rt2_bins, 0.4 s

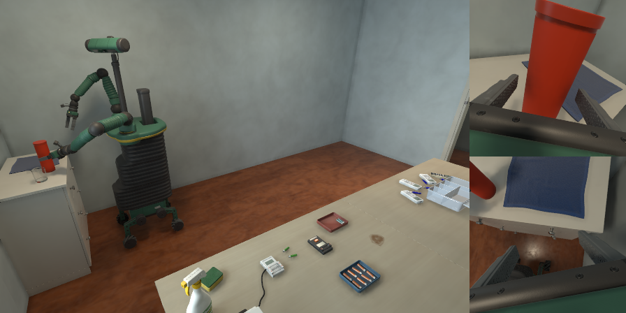R 464 -269 331, 38 14 -92, 35 -94 0, 107. L 637 58 222, 70 -65 -31, -68 -74 1, 104. Base. Camera 322 2296 981, -46 -79 -41, -86 51 -2

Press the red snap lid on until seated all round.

0 128 129 128 128 128 128 6 88 166 146 128 129 127 2 128 128 128
